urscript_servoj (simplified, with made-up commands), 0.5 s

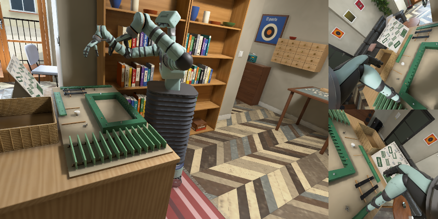R joints 77 17 -17 71 84 -113 32, 613 -25 300, 0 0 -100, 70 72 0, 81, tips 13 -10 103, 18 89 104, 3 90 105. L joints -24 96 67 111 131 -105 57, 367 440 414, 0 -3 -100, -100 -2 0, 81, tips 13 10 103, 18 -89 104, 3 -90 105. Torso joints 254. Base. Camera 275 1520 600, -15 -90 -40, -99 11 13
right: servoj([1.3490, 0.2984, -0.2881, 1.2319, 1.4738, -1.9663, 0.5591])
right: rq_move(0)
right: set_thumb([0.013, -0.010, 0.103])
right: set_index([0.018, 0.089, 0.104])
right: set_middle([0.003, 0.090, 0.105])
left: servoj([-0.4203, 1.6741, 1.1688, 1.9417, 2.2869, -1.8289, 0.9951])
left: rq_move(0)
left: set_thumb([0.013, 0.010, 0.103])
left: set_index([0.018, -0.089, 0.104])
left: set_middle([0.003, -0.090, 0.105])
set_torso([0.254])
set_base([0.000, 0.000, 0.0000])

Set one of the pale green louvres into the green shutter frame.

right: servoj([1.3458, 0.2995, -0.2874, 1.2336, 1.4737, -1.9655, 0.5575])
left: servoj([-0.6606, 1.1997, 1.1427, 2.0161, 2.0059, -1.5925, 0.6623])
set_base([0.000, 0.000, -0.0005])
